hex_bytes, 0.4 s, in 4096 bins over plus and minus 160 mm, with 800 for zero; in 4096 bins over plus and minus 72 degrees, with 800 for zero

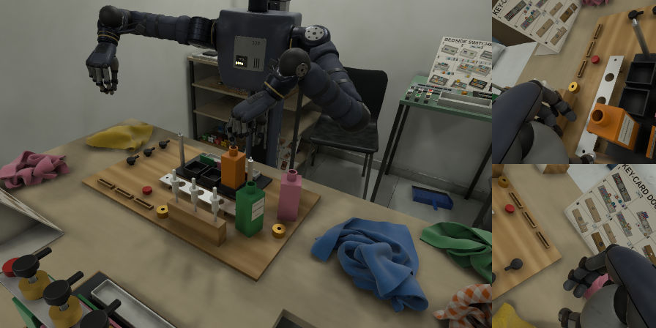R -422 330 983, 1 100 0, -13 0 -99, 20, tips 14 29 124, 23 65 125, 6 64 125, -10 40 66, -21 39 60. L 11 369 721, -1 100 -1, 97 1 24, 28, tips 15 -17 124, 15 -77 125, 6 -43 70, -10 -40 62, -21 -40 56. Base. Camera 1357, 2 52 85, 100 -3 0

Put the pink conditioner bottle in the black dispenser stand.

800800800800800800CAF8008008008008008008008008008008008008008008004CEAB88147F67FF790B3780080080080080080080080080E8017FD8187FB800814800800800
